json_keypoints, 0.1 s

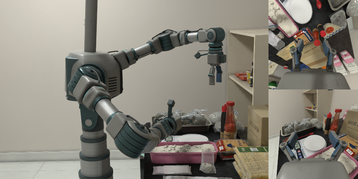R 413 34 178, 42 91 0, 91 -42 0, 96. L 572 164 314, 0 1 -100, 53 85 1, 62. Base. Camera 406 -1497 627, -13 97 -20, 99 13 -4
{"right": {"points": [363.3, -75.3, 177.9, 360.5, 57.8, 178.0, 465.8, 9.8, 178.1]}, "left": {"points": [571.8, 163.5, 433.6, 593.9, 199.4, 314.0, 550.8, 129.6, 313.2]}, "base": [0.0, 0.0, 0.000]}

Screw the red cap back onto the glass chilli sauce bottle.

{"right": {"points": [363.6, -75.4, 177.8, 360.9, 57.8, 177.9, 466.2, 9.6, 178.0]}, "left": {"points": [562.6, 166.0, 439.3, 583.4, 201.9, 319.5, 540.3, 132.0, 319.2]}, "base": [-0.1, 0.0, 0.000]}
